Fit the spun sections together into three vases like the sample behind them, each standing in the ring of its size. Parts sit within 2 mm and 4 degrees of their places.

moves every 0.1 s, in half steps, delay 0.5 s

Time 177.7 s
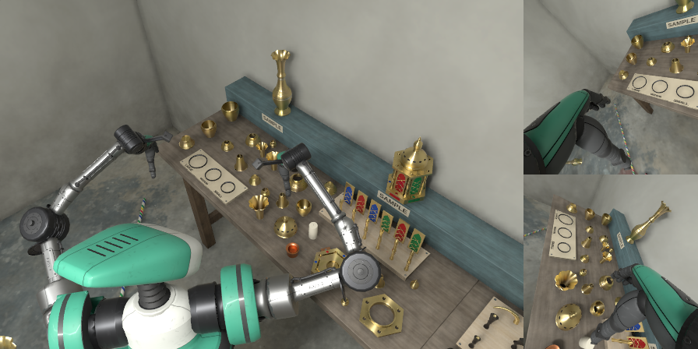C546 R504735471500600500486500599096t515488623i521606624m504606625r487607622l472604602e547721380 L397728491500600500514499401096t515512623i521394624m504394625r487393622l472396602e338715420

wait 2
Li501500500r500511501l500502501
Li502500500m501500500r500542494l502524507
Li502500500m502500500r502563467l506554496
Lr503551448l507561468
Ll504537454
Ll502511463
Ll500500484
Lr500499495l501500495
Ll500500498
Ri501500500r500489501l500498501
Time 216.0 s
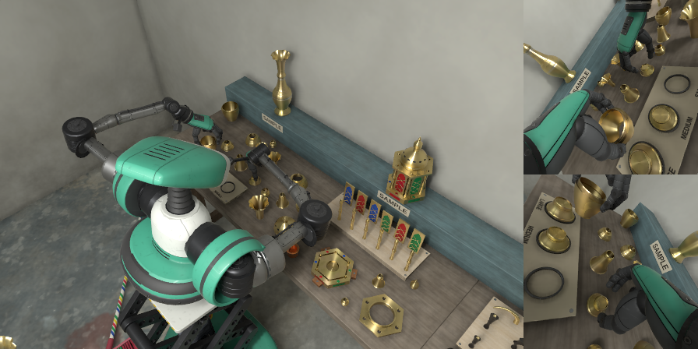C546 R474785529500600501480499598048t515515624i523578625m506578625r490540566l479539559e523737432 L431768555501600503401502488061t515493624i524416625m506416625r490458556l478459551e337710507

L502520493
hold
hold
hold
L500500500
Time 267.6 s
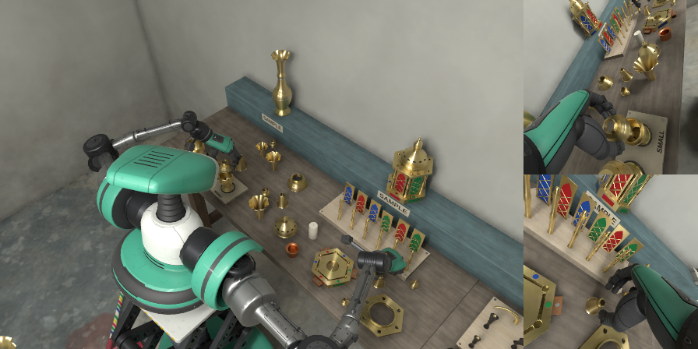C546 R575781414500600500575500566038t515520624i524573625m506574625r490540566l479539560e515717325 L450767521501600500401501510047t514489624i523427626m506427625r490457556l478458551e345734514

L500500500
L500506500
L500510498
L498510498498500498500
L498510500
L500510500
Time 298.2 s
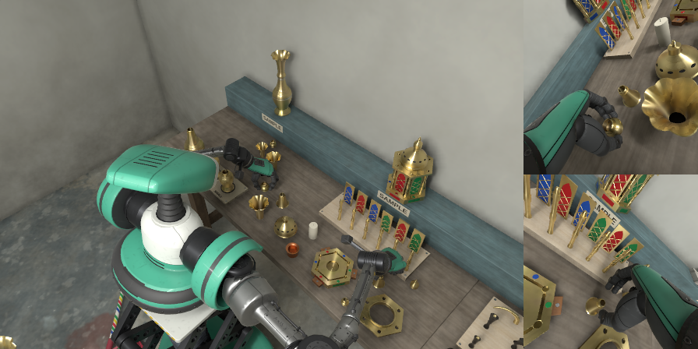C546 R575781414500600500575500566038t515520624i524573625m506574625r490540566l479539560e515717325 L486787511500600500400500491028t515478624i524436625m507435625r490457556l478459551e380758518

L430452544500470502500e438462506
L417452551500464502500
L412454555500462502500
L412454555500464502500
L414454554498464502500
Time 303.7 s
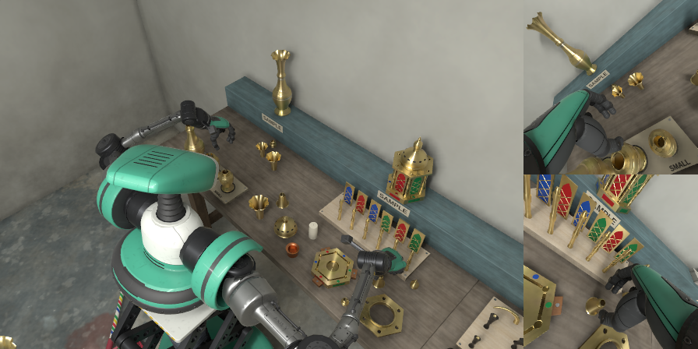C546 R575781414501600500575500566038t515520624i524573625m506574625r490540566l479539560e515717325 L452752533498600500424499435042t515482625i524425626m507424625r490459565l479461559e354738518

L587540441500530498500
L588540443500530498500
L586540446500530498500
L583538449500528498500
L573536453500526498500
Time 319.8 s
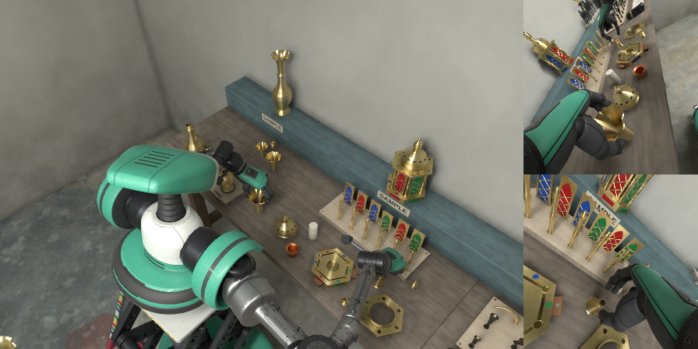C546 R575781414500600500575500566038t515520624i524573625m506574625r490540566l479539560e515718325 L481774484505600498405505532045t515486624i524422625m506430626r490457556l478459551e382760517

L443436558498494498500
L433448568500494498500
L430458573500494498500
L431462575500494500500
L431462575500494500500
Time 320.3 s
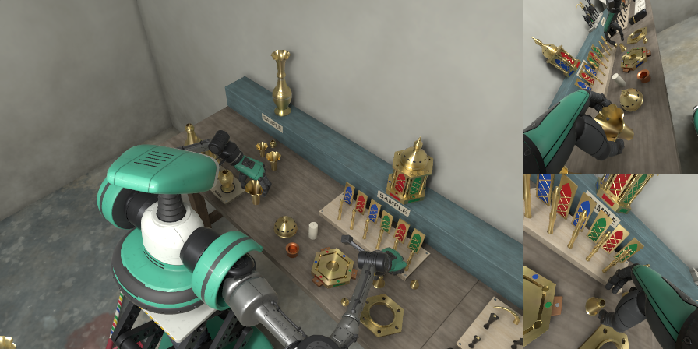C546 R575781414500600500575500566038t515520624i524573625m506574625r490540566l479539560e515718325 L478762487505600498405506532045t515486624i524422625m506430626r490457556l478459551e383755520

L430462573500494500500
L428462574500492500500
L429462575500492500500t499489500m501509497
L429462575500494498500
L430462573500494498500
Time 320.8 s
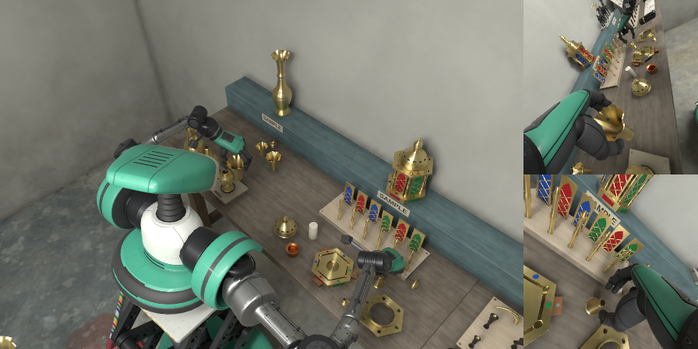C546 R575781414500600500575500566038t515520624i524573625m506574625r490540566l479539560e515717325 L460747507508600498404508526045t515486624i524422625m506430626r490457556l478459551e361744520

L430462573500494500500
L430462573500494500500e475470487
L430462573500494500500
L428462574500494500500
L430464571500494500500
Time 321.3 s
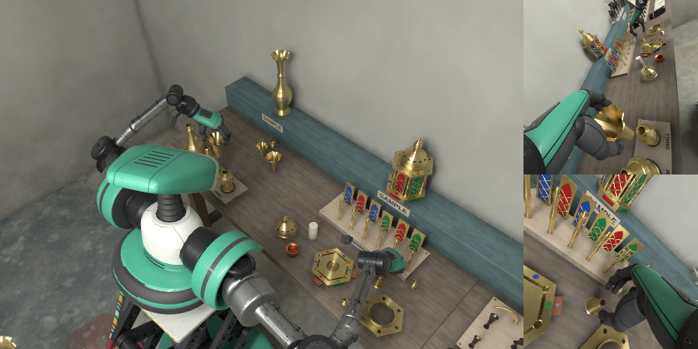C546 R575781414500600500575500566038t515520624i524573625m506574625r490540566l479539560e515717325 L444738525509600498403510520046t514487624i524422625m507430626r490457556l478459551e349737516

L440472563502494500500t501488499m499509497
L454486549502494500500
L470508531
L485522516
L495518505
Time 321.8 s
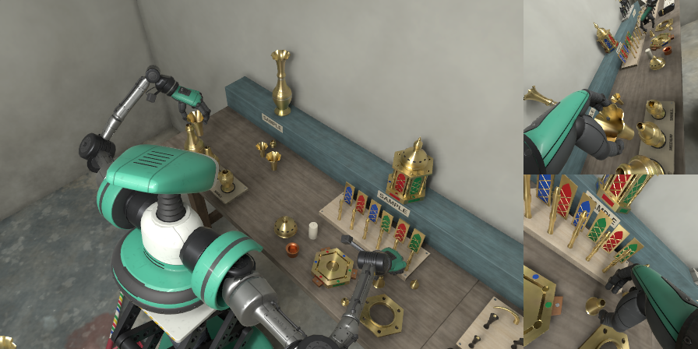C546 R575781414500600500575500566038t515520624i524573625m506574625r490540566l479539560e515717325 L424727547511599498402511514046t514487624i524422625m507430626r490457556l478459551e343731513

hold
hold
L500500500
L500506500
L500510500
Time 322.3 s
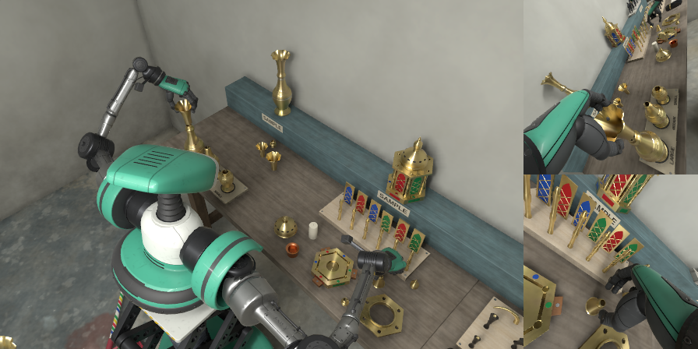C546 R575781414500600500575500566038t515520624i524573625m506574625r490540566l479539560e515717325 L416727557512599499401512511045t514486624i524422625m506430626r490457556l478459551e342730513

L500510500
L500510500502500502500
L500510498e485486489
L500510498
L500506500t502489499i499505500m500510496
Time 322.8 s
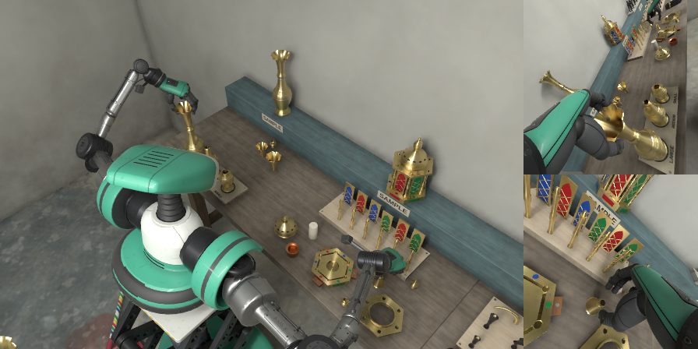C546 R575781414500600500575500566038t515520624i524573625m506574625r490540566l479539560e515717325 L416728557512599500401512511045t515486624i524422625m506430626r490457556l478459551e342730512

L500498500
hold
hold
hold
hold
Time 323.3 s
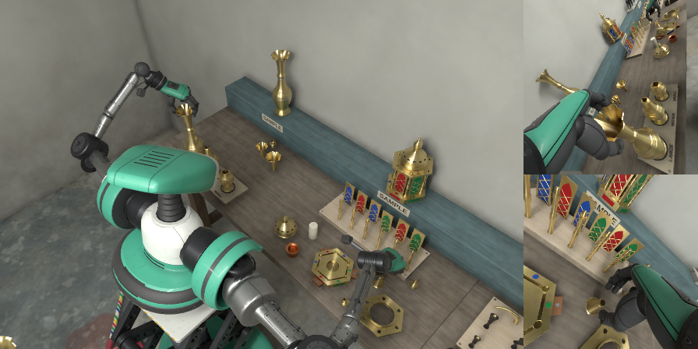C546 R575781414500600500575500566038t515520624i524573625m506574625r490540566l479539560e515718325 L416731557511599501401511512045t515486624i524422625m506430625r490457556l478459551e339728510

hold
R500502500 Lt499489500m500509497
R500510500 Lt500495500i500503500m500504499
R500522500 Lt501500500i500499500m499500500
R500532500 Lt501500500m500499500
R500536500t500502500i500498500m500498500 Lt500501500i500498500m500498500
R500532498t500504500i500496500m500496500 Lt500501500i500498500m500498500
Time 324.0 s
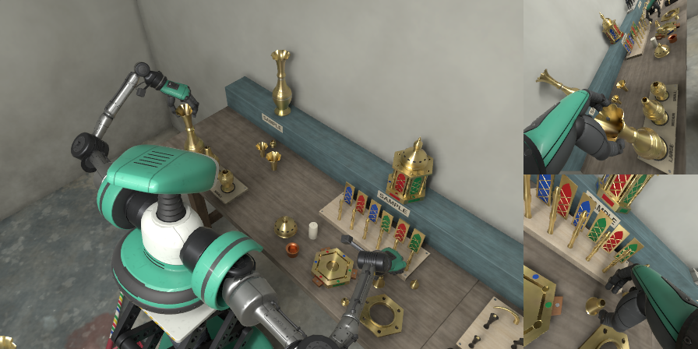C546 R575781414500600500575500566038t515520624i524573625m506574625r490540566l479539560e515718325 L416731557511599501401511512045t516486624i523422625m506430625r490457556l478459551e339728510

R500524498i500496500m500496500 Lt500503500i500497500m500497500
R500512500t500503500i500496500m500496500 L498498500t499509500i500491500m500487500r500502503l501502502
R500504500t500503500i500496500m500496500 Lt499514500i500486500m500480500r500502506l501502505
Ri500496500m500496500 L500498500t499515500i500486500m500479499r500501505l501502505
Rt500503500i500496500m500496500 Lt499508500i500492500r500500503l500500503
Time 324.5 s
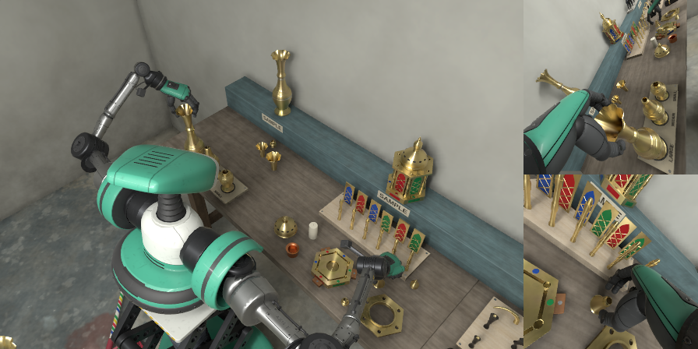C546 R575788414500600500575500567037t515521624i524573625m506573625r490540566l479539560e516718326 L416731557511599501401511512050t516489624i524419625m506428626r490457556l478459551e339728510

Rt500503500i500496500m500496500 Lt500502501i500498500m500494500r500500502l500500502
Rt500503500i500496500m500496500 Lt500499500r500500502l500500502
Rt500503500i500495500m500496500 Lr500500502l501501502
Rt500499500i500501500m500496500 L500496500t500499500r500500502l501500502
Rt500501500i500499500m501500500 L500482500r500500502
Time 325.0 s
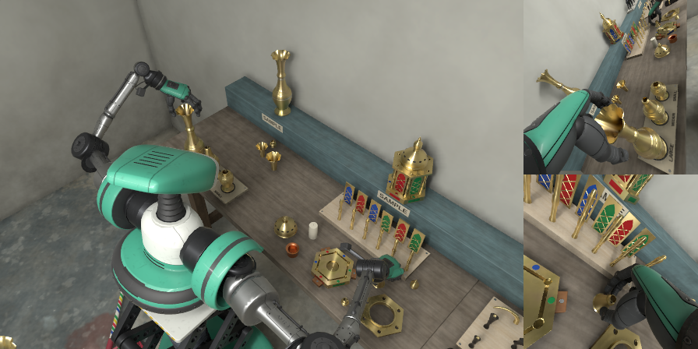C546 R575790414500600500575500566025t515526624i524565625m506566625r490540566l479539560e517718326 L416731557511599501401511512087t515505624i524402625m506404625r490459561l479461556e339728510

Rt500507498i499497499m500499499r500500499l500500499 L500462500r500500502
Rt501511498i499495499m500498499r500500497l500500497 L500446500l500500501
Rt500508498i499496499 L500440502
R500498500t501508498m500497498r500500497l501500497 L503458514498496500500
R500494500i499495498m500496498r500500497l501501498 L503486532498492502500
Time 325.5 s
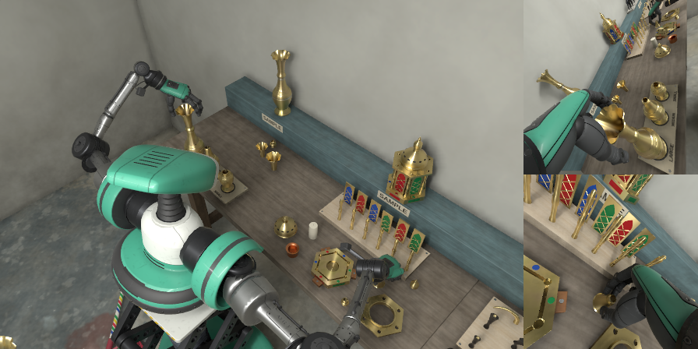C546 R575790414500600500575499566021t515527624i524563626m506562625r490540566l479539560e517718326 L416730557511599501401511511086t515504624i524403625m506402626r490459564l479461559e339728511

R500492500t501509498i499494498m500495498l501501498 L504516556499488504500
R500490500r500500497l500500498 L507534576499484506500
R500490500l500500498 L510544588498480509500
R500488500t500510498r500501497l500500498 L509546594498478509500
R500484500l500501498 L509544594500478508500
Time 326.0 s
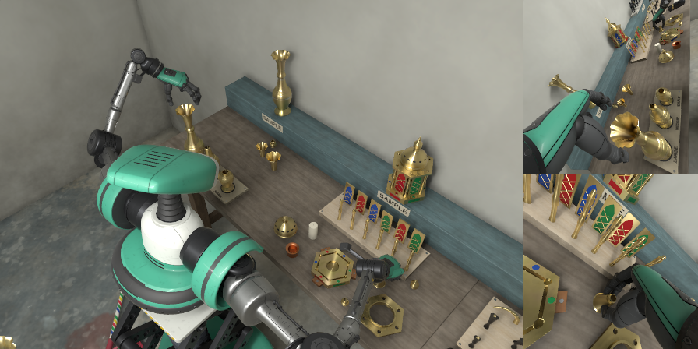C546 R575790414500600500575500566018t515529624i523562626m506562625r490540562l479540556e517718326 L416718559511599500401511510086t515504624i524403625m506402626r490459566l479461560e349730517

R500478500r500501498l500501498 L507542587502480508500
R500476500 L507536566501486506500
R500476500 L504528544501490504500
R500480500r500501499l500501499 L501514522
R500486500 L499504506502498502500
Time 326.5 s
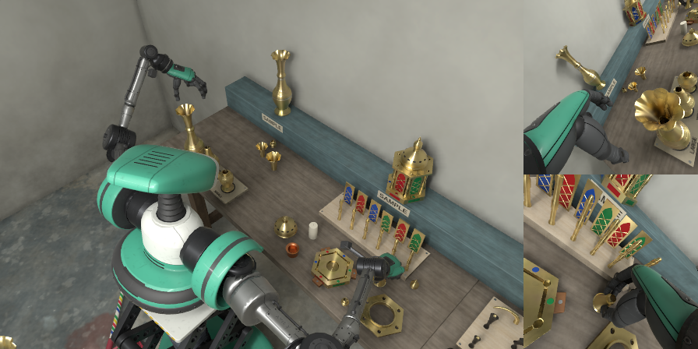C546 R575788414500600500575500566018t515529624i523562625m506562625r490541558l479540553e516718326 L418728581505600499400505493086t515504624i524403625m506402626r490459566l479461560e361730523

R498492498 L498500500
Rr499501499
hold
hold
R498482502
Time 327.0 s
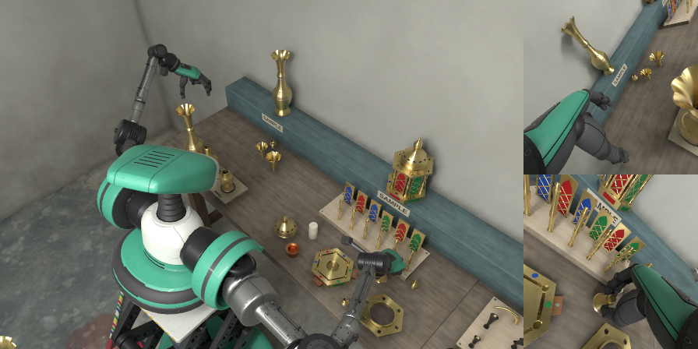C546 R575782414501600500575499566018t515529624i523562625m506562625r490542556l478542551e516717325 L420735593501600499401501484086t515504624i524403625m506402626r490459566l479461560e370728526

R493464506
R476454520500494500500
R455454535500486500500
R436466551500480500500t501512497r500501500
R423480560498478502500t501513496i500493498m499494498e520514516
R416488566498476502500
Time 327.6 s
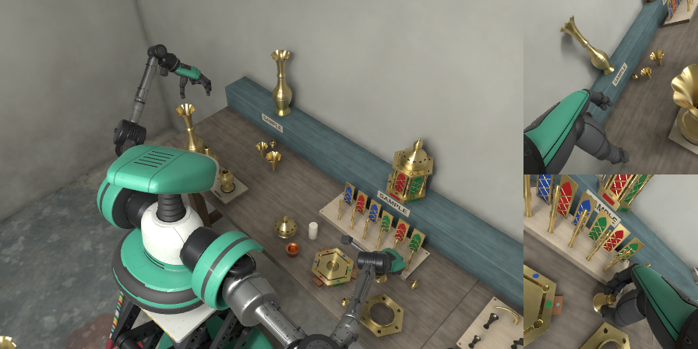C546 R575780414500600500575500566018t515529624i523562625m506562625r489543556l478542551e515717325 L419735594501600500401501483086t515504624i524403625m506402626r490459566l479461560e370728525

R415488568500476500500
R414490566500476500500t501511497
R414490566500476502500t500507498i499496499m500496498
R416490566500476502500
R416488566500476502500
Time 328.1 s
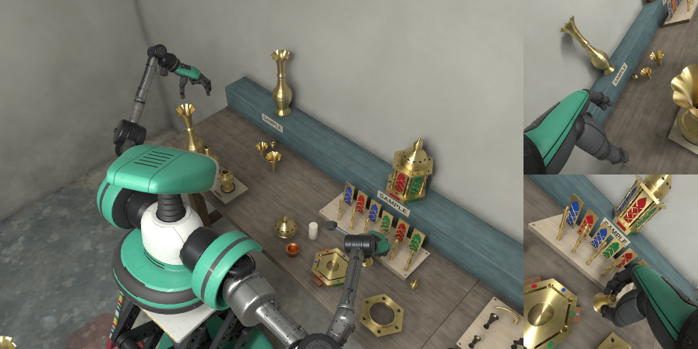C546 R560771426500600499564500577017t515530624i524562625m506562625r490543556l478542551e519719327 L419735594501600500401501483086t515504624i524403625m506402626r490459566l479461560e370728525

R414488566500476502500
R414488566500476500500
R414488566500478500500
R416488566500478502500t500509498i499495499m500495499e535514593
R416490566500476502500t500511497e530510596
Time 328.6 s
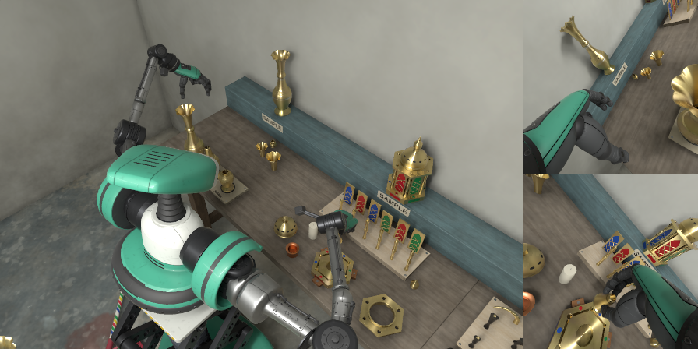C546 R540768443500600499548500588017t516530624i524561625m505562625r490543556l478542551e527721336 L419735593501600500401501483086t515504624i524403625m506402626r490459566l479461560e370728525

R416488566500476500500t500509498e523510603
R414488566500476500500t500508498i499496499m501496498e516512609
R414488566500476502500e508508607
R414490566500476502500m500496498e498504609
R416488566502476500500t501509498
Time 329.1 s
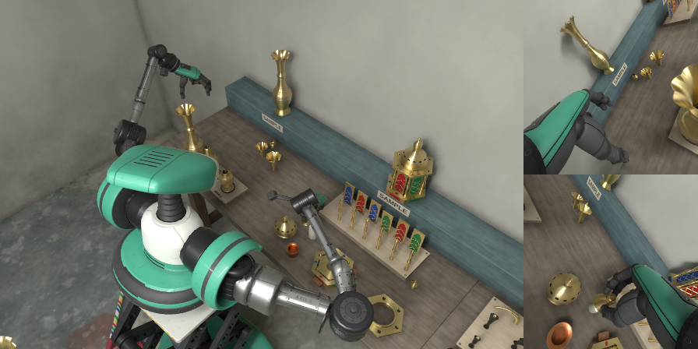C546 R518766461500600499528501596017t516530624i524561625m505562625r490543556l478542551e538727357 L419735594501600500401501483086t515504624i524403625m506402626r490459566l479461560e370728525

R416488564502476500500t501510497i499495498m500495498
R414488566500478502500t501511497i499494498m500494498
R414488566500478502500t501512497
R416488566500476500500e461490593
R416488564502476500500m500494497e456488588
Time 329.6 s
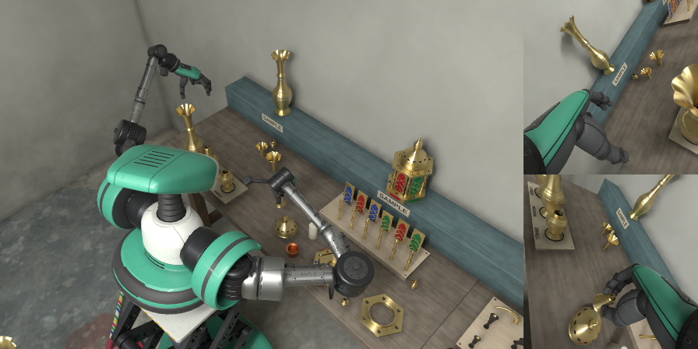C546 R496763479499600498506502600017t515530624i524561626m506562625r490543556l478542551e543729385 L419735594501600500401501483086t515504624i524403625m506402626r490459566l479461560e370728525

R416488564502476502500i498494498e449490583
R416490566500478502500
R418488566500478502500
R427494557502478502500
R441502546502482502500
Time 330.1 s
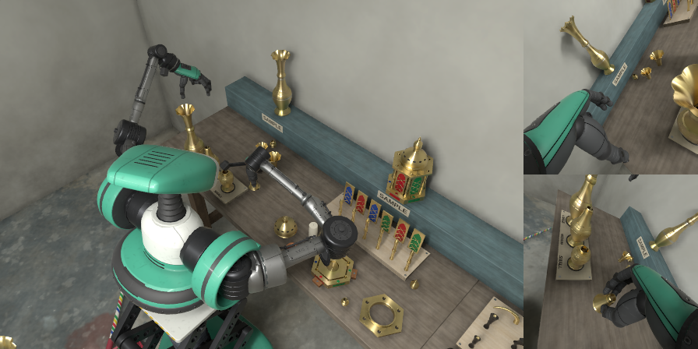C546 R474760497500600497485502599016t516530624i524561625m506562625r490543556l478542551e536729413 L419735594501600500401501483086t515504624i524403625m506402626r490459566l479461560e370728525

R464516531502490502500
R483526516
R497520505
hold
hold
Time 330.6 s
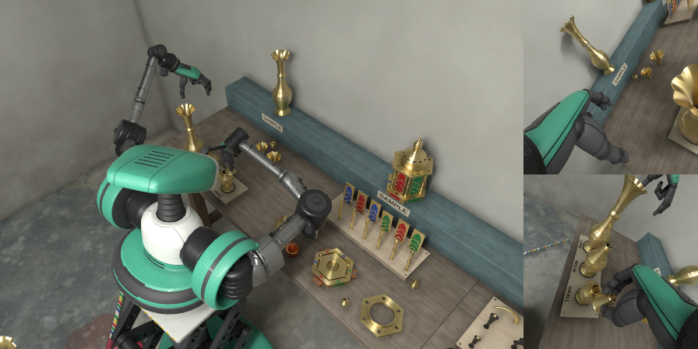C546 R453758514500600497464503593017t516530624i524561625m506562625r490543556l478542551e521727434 L419735594501600500401501483086t515504624i524403625m506402626r490459566l479461560e370728525

hold
R500500500
R500504500
R500510498502500500500
R500510498t500508498i499496499m500496499
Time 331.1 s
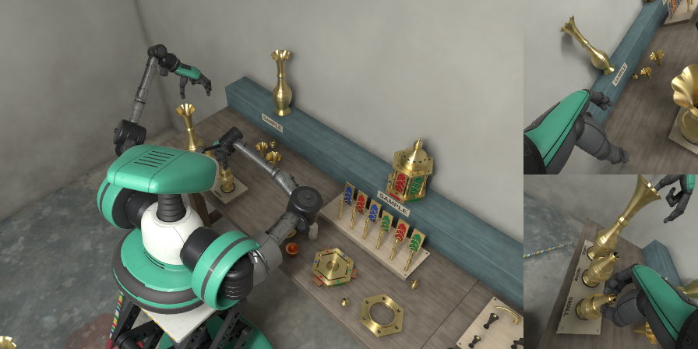C546 R448762519499600498460502592017t516530624i524561625m506562625r490543556l478542551e517729438 L419735594501600500401501483086t515504624i524403625m506402626r490459566l479461560e370728525

R500510498
R502510500m500496498
R502512500e503500497
R500512500
R500510500
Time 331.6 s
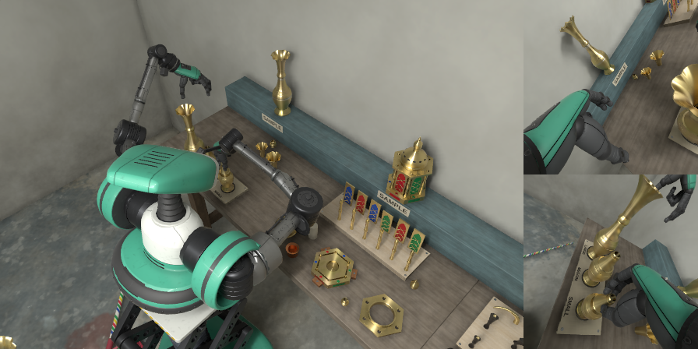C546 R448763519499600499460501592017t516530624i524561625m506562625r490543556l478542551e517730438 L419735594501600500401501483086t515504624i524403625m506402626r490459566l479461560e370728525

R500508500
R500498500t500510498
R500498500500500500500t500511497m500495499
hold
hold
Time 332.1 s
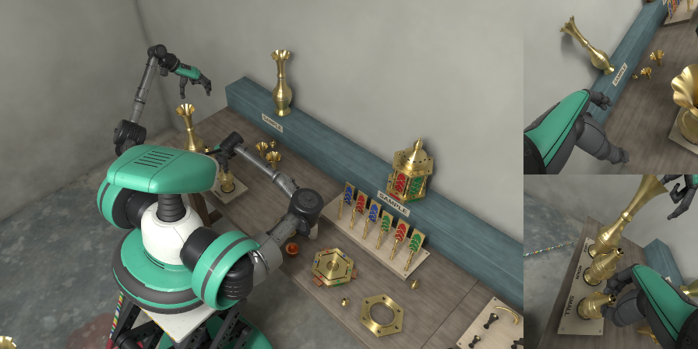C546 R448766519499600499460501592017t516529624i524561625m506562625r490543556l478542551e518731437 L419735594501600500401501483086t515504624i524403625m506402626r490459566l479461560e370728525

hold
hold
R500500498t500509498i500496499m500496498
R502500498t500506498i500497499m500497498
Rt500502500i500499500m500499500
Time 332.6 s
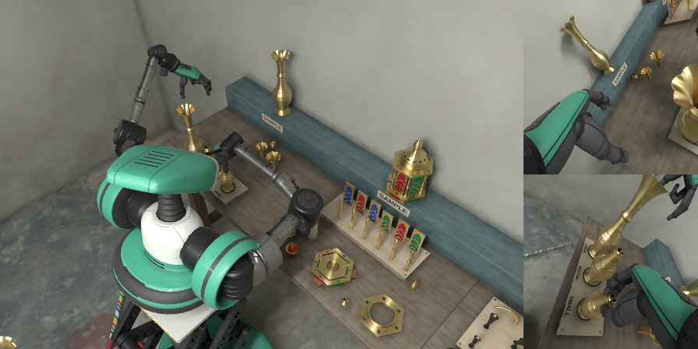C546 R448766519499600499460500592017t516530624i523561625m506562625r490543556l478542551e518731437 L419735594501600500401501483086t515504624i524403625m506402626r490459566l479461560e370728525

R500498498t500499500i499501500m500501500
Rt500499500i499502500
R500496500t500499500i500502500m500502500
R500482500t500498500i500503500m500503500
R500466500t500495500i500507500m500507500r500499501l500499501
R500448498t500492500i500510500m500509500r500499502l500500503
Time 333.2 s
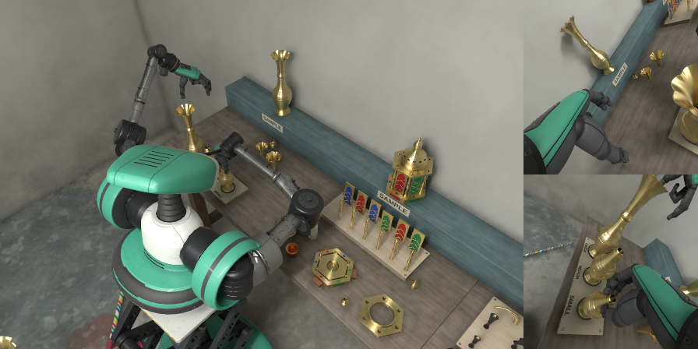C546 R448766519499600499460500592018t515528625i524562626m506562625r490543556l478542551e518731437 L419735594501600500401501483086t515504624i524403625m506402626r490459566l479461560e370728525

R503442495t500494500r500498506l500499504
R517454484500504500500m500504500r500499504l501498506
R533474472500510500500r500499507
R553492455500516500500r500499505l501499502
R567498442500522500500r500499503l500500502e558496440
